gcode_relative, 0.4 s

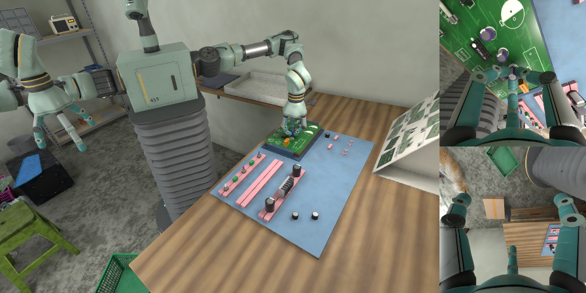R 355 -281 318, 0 0 -100, 0 100 0, 142, tips 0 -82 147, 71 41 147, -71 41 147. L 296 487 75, 0 0 -100, 84 54 0, 10, tips 0 14 146, 12 -7 146, -10 -6 146. Base. Camera 996 19 624, -79 16 -59, 28 95 -12

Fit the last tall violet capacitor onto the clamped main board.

T1 G91 G1 X-0.3 Y0.0 Z0.1
T2 G91 G1 X0.5 Y-1.4 Z-0.4 A0.0 B0.0 C0.0 S0.0
